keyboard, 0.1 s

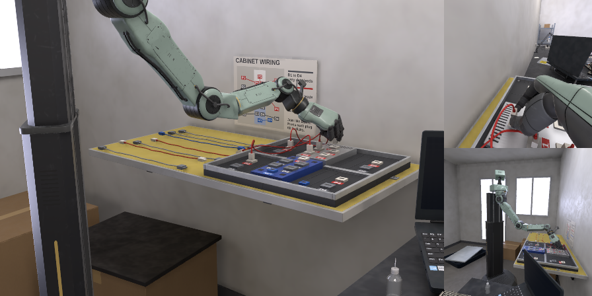R 387 441 1881, 39 82 43, 75 0 -67, 3, tips 20 41 148, 21 73 151, 9 54 76, -13 51 67. Base. Camera 531, -1 24 97, 100 2 0

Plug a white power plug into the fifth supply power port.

> x3 thumb -1 -5 2 index -1 6 2 middle 0 1 -1
